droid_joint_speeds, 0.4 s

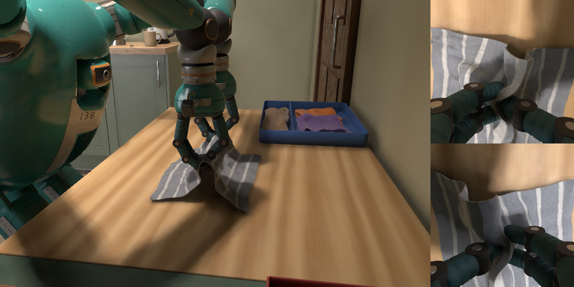R joints 137 76 -117 117 102 -62 -120, 467 -223 68, 2 1 -100, -100 -1 -2, 0, tips 0 -7 142, 12 9 145, -12 8 144. L joints 128 30 -92 90 101 -75 -95, 468 -65 68, 2 1 -100, 100 1 2, 0, tips 0 5 142, 12 -6 145, -12 -6 144. Torso joints 371. Base. Camera 605 -845 318, -17 93 -32, 98 18 -1

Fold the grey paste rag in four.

[0.15, 0.07, 0.05, 0.05, 0.05, -0.12, 0.01, 1.00, 0.000, 0.000, 0.000, 0.000, 0.000, 0.000, 0.000, 0.000, 0.000, 0.10, 0.06, 0.07, 0.05, 0.04, -0.10, 0.02, 1.00, 0.000, 0.000, 0.000, 0.000, 0.000, 0.000, 0.000, 0.000, 0.000, 0.001, 0.000, 0.000, 0.000]
